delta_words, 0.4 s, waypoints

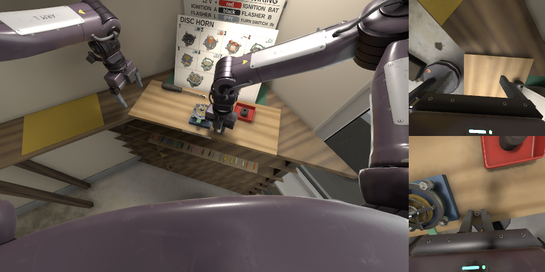R 62 558 351, 0 100 0, 90 0 -43, 19. L -296 475 476, 0 100 0, 32 0 95, 110. Base. Camera 589, 0 86 50, 100 0 0

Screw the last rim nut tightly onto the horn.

R right 0 tipaway 0 close 19 L right 0 B500500500
